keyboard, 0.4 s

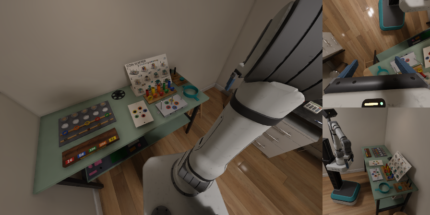R 394 357 430, 0 100 0, -99 0 -14, 110. Base. Camera 748, 0 77 64, 100 0 0

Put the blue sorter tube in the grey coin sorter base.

> a5 f4 w7 x40
